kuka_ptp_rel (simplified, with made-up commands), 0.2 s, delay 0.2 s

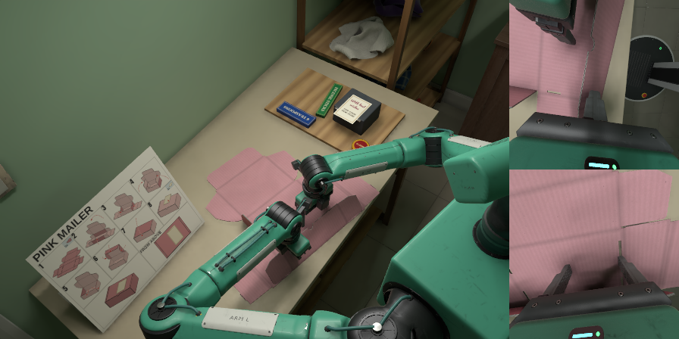R joints 47 22 -68 101 -128 99 -113, 505 -50 15, -1 0 -100, 1 -100 0, 90. L joints 74 39 -100 119 70 -70 -6, 439 95 54, -1 -17 -99, -100 -2 1, 0. Torso joints 671. Base. Camera -1 525 1253, 49 -36 -80, -65 -75 -6

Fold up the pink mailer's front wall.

L: PTP_REL {A1 -1.76, A2 2.86, A3 -1.16, A4 5.45, A5 -3.89, A6 -0.33, A7 3.11}
L: GRIP(40.0)
